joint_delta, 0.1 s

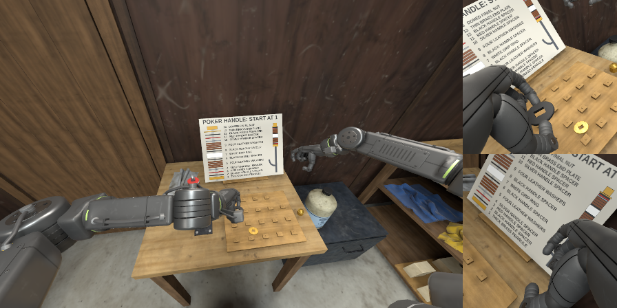R joints 110 78 -120 93 118 -43 -7, 523 -370 202, -8 33 -94, 97 26 1, 26, tips 13 13 90, 13 66 91, 5 37 62, -9 34 56, -18 33 50. L joints 74 24 -84 129 42 -74 90, 378 -90 202, -12 -34 -93, -92 39 -3, 12, tips 15 -22 90, 15 -56 91, 5 -37 53, -8 -34 48, -18 -34 43. Torso joints 719. Base. Camera 138 -20 621, 76 -16 -62, -21 -98 0

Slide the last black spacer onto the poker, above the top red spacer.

R502500498501500500500501i500500500m500499500l500500501 L654490515506636476580488t500496498i501506497m500500500r500499499l500499500 B500500500
